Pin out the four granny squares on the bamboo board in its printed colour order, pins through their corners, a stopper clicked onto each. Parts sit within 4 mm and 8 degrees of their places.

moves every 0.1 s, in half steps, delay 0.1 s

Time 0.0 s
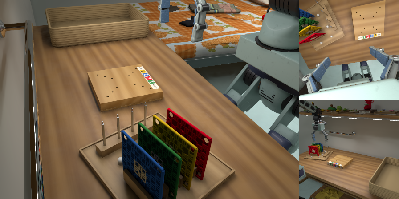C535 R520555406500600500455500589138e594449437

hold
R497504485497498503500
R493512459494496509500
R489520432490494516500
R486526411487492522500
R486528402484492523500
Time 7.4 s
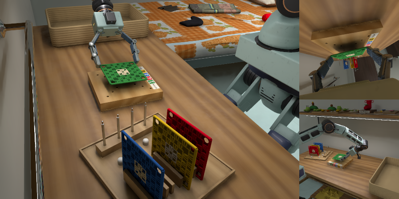C535 R476597441530560426592503540122e526508471

R496510507
hold
hold
hold
hold
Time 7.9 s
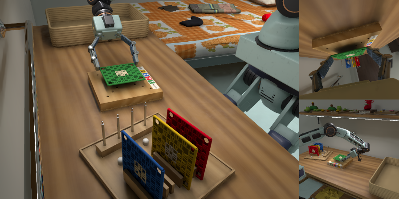C535 R476599442531558424593501538122e525512473

hold
R505512495504500499500
R508524492506498499500
R506524493504498501500
R502518499504500501500
R502510500
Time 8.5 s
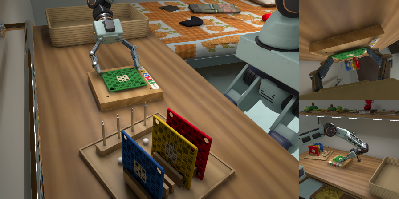C535 R477603441531560426592499538122e525512471

R500504500500500500515
R498500500
hold
hold
hold
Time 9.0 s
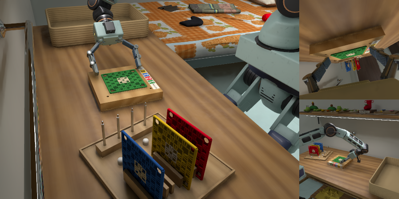C535 R477604441531560426592499538138e525512471

hold
R502476499501498502500
R506454491503496507500
R519456461505488515500
R535472430505480522500
R542480415506476526500
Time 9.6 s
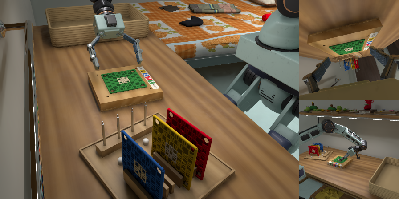C535 R479597438530563429591504542138e527502468

R544480418508474528500
R540482423508476528500
R538482423508476528500
R537482427508476527500
R537482429508476527500
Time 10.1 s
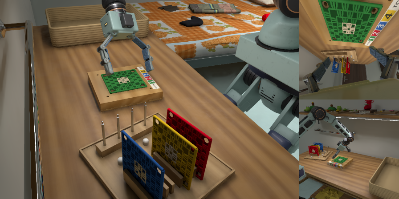C535 R492591413526577441573524564138e540478452

R537482430506476526500
R534484432506476526500
R532484433508476528500
R533484438508476528500
R532484440506476528500
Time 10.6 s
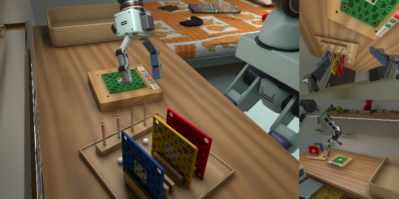C535 R500587397518585451551535579138e551467444

R530486443506476526500
R530486443508476527500
R527486445508478528500
R526486449506478528500
R525488452506476526500
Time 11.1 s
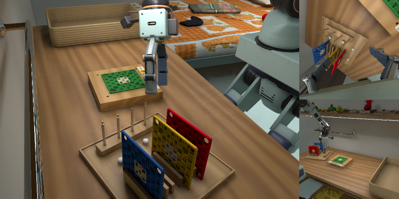C535 R509583379503592461518538591138e566458435

R523488454506476526500
R523488454506476528500
R522488456508476528500
R522488458508478528500
R519490461506478528500
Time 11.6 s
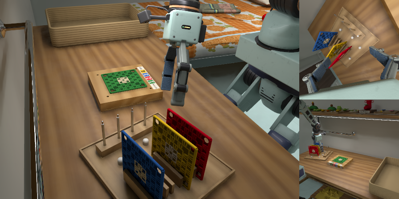C535 R515580368488593465489533594138e574455431

R518490465506476526500
R518490465508476527500
R518492467508476528500
R515492471506478528500
R512492474506478526500
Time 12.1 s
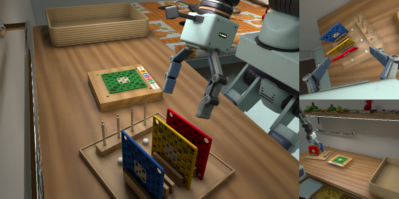C535 R521577357470589467458519589138e586452425

R512492476506478526500
R511494480507480524500
R510494482505482522500
R507496485504486517500
R504496491504492511500
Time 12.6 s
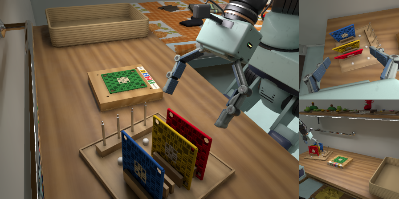C535 R524575352457583464440503580138e596452418

hold
R500500500500498502500
hold
R500500500500500500500
hold
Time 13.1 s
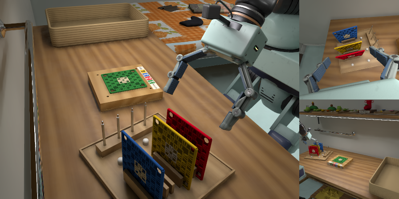C535 R524575351455582464437500578138e598452416

hold
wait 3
R500522500
R500542500
R500548498
R500542500
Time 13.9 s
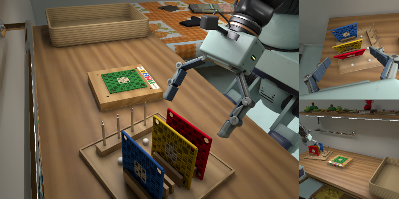C535 R524581351455582464437500578138e598454412

R500524500e508514467
R500508500e507506485
R502500500
hold
R500500500500500500478
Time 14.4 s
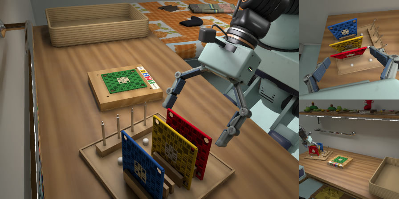C535 R524585351455582464437500578138e599457404

hold
hold
hold
hold
hold
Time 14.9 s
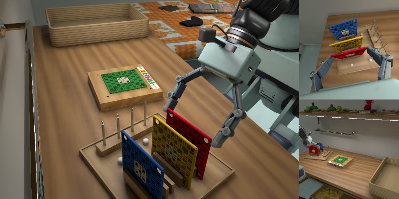C535 R524585351455582464437500578123e599457404

R500496500
R500474500500500500490
R500452502
R494454509499504496500
R487468513498508491500
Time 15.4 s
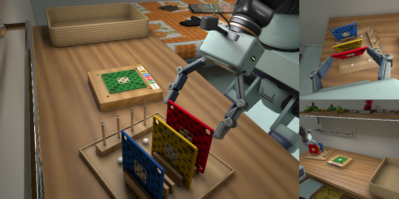C535 R524578351455582464438501578122e598454411

R482474516498508489500
R481478520498508489500
R479488528497512485500e473496535
R476498531496514483500e476500525
R475500535495516478500e474502523
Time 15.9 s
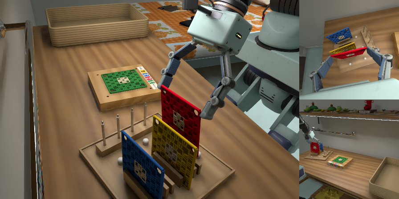C535 R518573358462586467448510585122e588451426

R474502541493520476500
R477504546492522473500
R481504549492522472500
R485506548492522472500
R487508548494522472500
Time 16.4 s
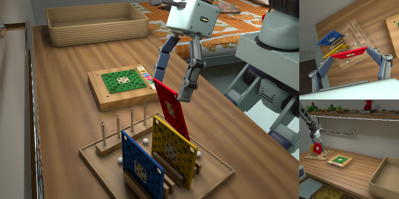C535 R513574369477591467468525591122e583452432

R489508549494522472500
R487508548494524472500
R486510550494524472500
R484510550494524474500
R484512550492522473500
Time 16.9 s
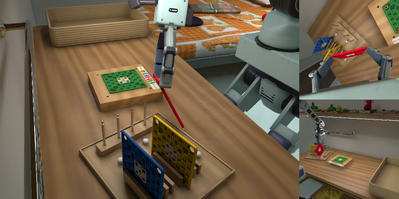C535 R509576384495593463500537593122e574455436

R484512550494522474500
R482512551494524472500e455518525
R482512551494524472500
R480514551492522472500
R479516548492522472500
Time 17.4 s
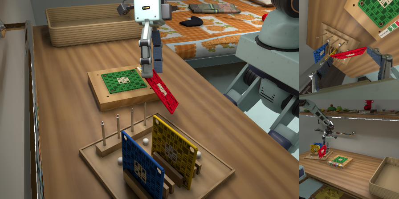C535 R504579397511589457530539587122e562460442

R476516552494524472500
R475518554494524474500
R476518552492522473500
R474518551492522473500
R472518551494522474500
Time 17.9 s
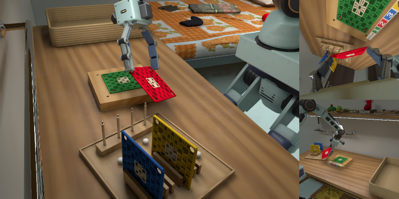C535 R497584411523581447557533575122e548470450

R471520553494524472500
R469522552492524472500
R465524555492524473500
R465524555494522474500
R465524554494522474500
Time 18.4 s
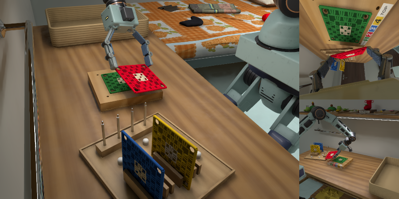C535 R488590426530571436579518558122e535486459

R463526555492524473500
R460528557492524473500
R464524549493522476500
R470520540496518481500
R480514526496512489500
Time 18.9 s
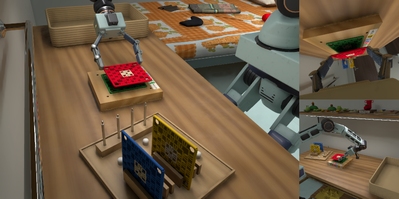C535 R478596440532559426592501540122e526507469

R489508512
hold
hold
hold
hold
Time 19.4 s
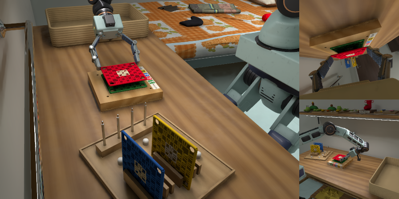C535 R477597441531558425593500538122e525510471

hold
R500500500500500498500
hold
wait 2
R500512500
R500522500501500502500
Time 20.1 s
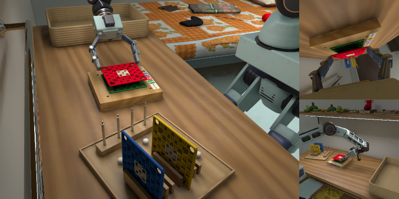C535 R477598441531558425593499538122e525510470

R500522500
R500516500502500500500
hold
R500504500500500500515
R500500500
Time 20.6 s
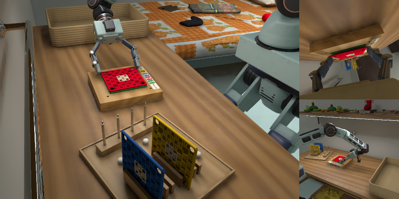C535 R477602441531559425593499538123e524512471

hold
hold
hold
hold
R500476500501498502500
R501454496503496507500
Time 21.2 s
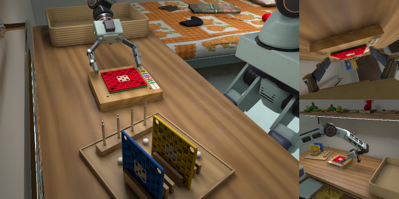C535 R477602441531559425593499538138e524512471

R508458473505488515500
R516476448505480524500
R519484437506476526500
R519484437508476527500
R519482437508476528500
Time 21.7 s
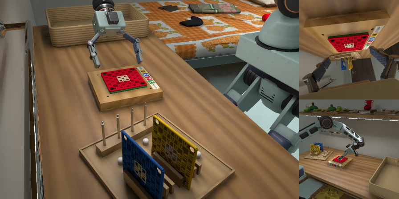C535 R480593431530568433584514552138e530493461

R518484439508476528500
R518484439508476528500
R517484434508476528500
R516486438508476527500
R516486438508476527500
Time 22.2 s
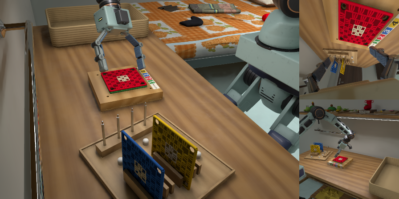C535 R485589413524580445564530571138e539478449

R517486436508476528500
R517486436508476528500
R514486438508478528500
R514486438506478528500
R515486434506476528500
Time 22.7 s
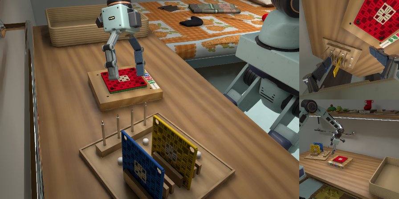C535 R489586398514588454540537584138e548470442

R513486435508476528500
R513486435508476528500
R515488436508476528500
R513488435508476528500
R513488435506478528500
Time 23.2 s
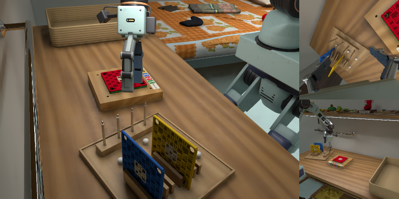C535 R494582378497593463505537593138e559462432

R513490435506478528500
R511488435508476528500
R511490435508476527500
R511488433506476528500
R511490437506478528500
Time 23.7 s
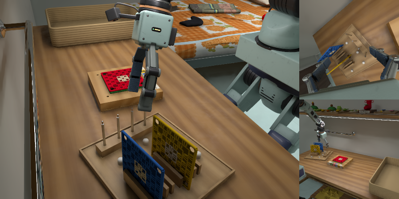C535 R496579362482592466478529593138e565460425

R511490437508478528500
R511492433508476528500
R509492432508476528500
R507492436506478528500
R508494438506478528500
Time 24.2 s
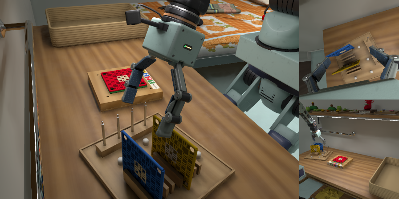C535 R499576342464587466449512585138e574460411

R508494448505482524500
R505494460504486517500
R501496480502492509500
hold
hold
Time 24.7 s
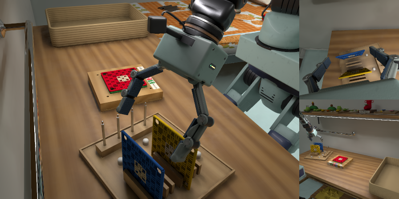C535 R500575332455582464437500578138e580461404

hold
hold
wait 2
R500522500
R500542500
R500548500500502500500
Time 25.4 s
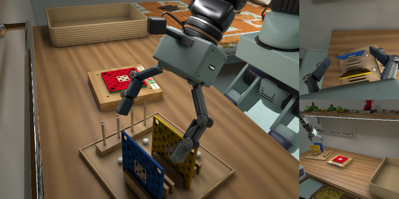C535 R500578332455582464437500578138e578463402

R502542500
R502524500
hold
hold
hold
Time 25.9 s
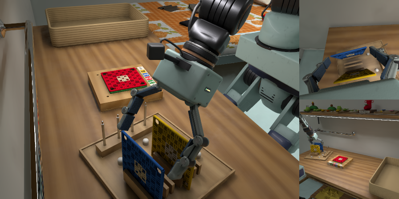C535 R500585332455582464438500578138e577465398

R500500500500500500478
hold
hold
hold
hold
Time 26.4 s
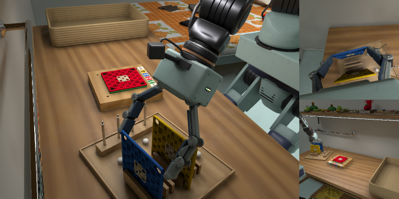C535 R500585332455582464438500578123e577465399

hold
R500496500
R500474500500500500490
R497448503498500500500
R490428518492502498500
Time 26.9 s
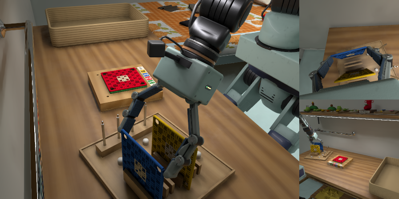C535 R500583332455582464438500578123e578464400

R481424537485506494500
R478436544481508494500
R476452544479508493500
R476460542479506493500e480488578
R475460546481506494500
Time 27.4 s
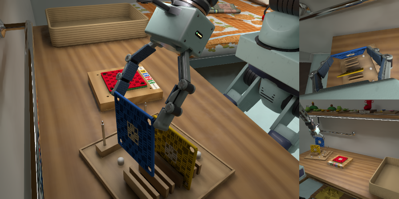C535 R495564342456578455443515581122e575456424

R475462548481508494500
R475464548481508494500
R475464554479510491500e494496572
R476466568479514485500e503498568
R477476581478516479500e504500564
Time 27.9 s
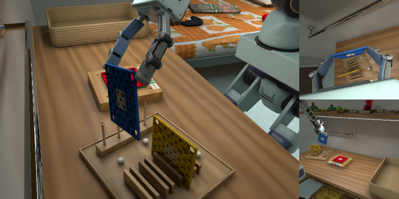C535 R489554356458572445452534581122e573454444

R482496588484516472500
R490514586489518469500
R496526581493518468500
R498532578496518466500
R497532575497518467500
